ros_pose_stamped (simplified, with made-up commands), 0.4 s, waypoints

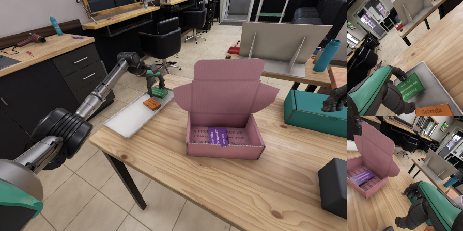R 527 -217 174, -7 16 -98, 90 43 0, 62, tips 15 8 124, 21 85 125, 4 86 125, -13 86 121, -27 88 109. L 706 369 28, 1 0 -100, -98 18 -1, 67, tips 15 -6 124, 24 -88 126, 6 -88 125, -10 -40 66, -22 -39 59. Base. Head 22 33. Camera 159 33 435, 67 31 -67, 37 -93 -7
right_pose: {position: {x: 0.5267, y: -0.2170, z: 0.1737}, orientation: {x: -0.530, y: -0.843, z: -0.050, w: 0.076}}
right_gripper: {position: 0.0619}
right_thumb: {thumb_x: 0.0148, thumb_y: 0.0085, thumb_z: 0.1245}
right_index: {index_x: 0.0212, index_y: 0.0853, index_z: 0.1255}
right_middle: {middle_x: 0.0040, middle_y: 0.0856, middle_z: 0.1254}
right_ring: {ring_x: -0.0126, ring_y: 0.0859, ring_z: 0.1214}
right_little: {little_x: -0.0274, little_y: 0.0878, little_z: 0.1092}
left_pose: {position: {x: 0.7061, y: 0.3694, z: 0.0282}, orientation: {x: -0.642, y: 0.767, z: -0.003, w: 0.003}}
left_gripper: {position: 0.0668}
left_thumb: {thumb_x: 0.0151, thumb_y: -0.0064, thumb_z: 0.1242}
left_index: {index_x: 0.0237, index_y: -0.0885, index_z: 0.1256}
left_middle: {middle_x: 0.0063, middle_y: -0.0879, middle_z: 0.1251}
left_ring: {ring_x: -0.0099, ring_y: -0.0401, ring_z: 0.0663}
left_little: {little_x: -0.0216, little_y: -0.0392, little_z: 0.0592}
base: {forward: 0.0000, left: 0.0000, turn_left: 0.000}
head: {pan: 0.382, tilt: 0.577}

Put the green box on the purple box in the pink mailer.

right_pose: {position: {x: 0.5271, y: -0.2169, z: 0.1737}, orientation: {x: -0.530, y: -0.843, z: -0.049, w: 0.075}}
right_gripper: {position: 0.0623}
right_thumb: {thumb_x: 0.0148, thumb_y: 0.0083, thumb_z: 0.1244}
right_index: {index_x: 0.0211, index_y: 0.0855, index_z: 0.1255}
right_middle: {middle_x: 0.0041, middle_y: 0.0860, middle_z: 0.1254}
right_ring: {ring_x: -0.0126, ring_y: 0.0860, ring_z: 0.1214}
right_little: {little_x: -0.0274, little_y: 0.0879, little_z: 0.1092}
left_pose: {position: {x: 0.7090, y: 0.3690, z: 0.0286}, orientation: {x: -0.641, y: 0.767, z: -0.001, w: 0.001}}
left_gripper: {position: 0.0659}
left_thumb: {thumb_x: 0.0154, thumb_y: -0.0067, thumb_z: 0.1242}
left_index: {index_x: 0.0237, index_y: -0.0864, index_z: 0.1246}
left_middle: {middle_x: 0.0063, middle_y: -0.0870, middle_z: 0.1249}
left_ring: {ring_x: -0.0107, ring_y: -0.0402, ring_z: 0.0660}
left_little: {little_x: -0.0213, little_y: -0.0391, little_z: 0.0588}
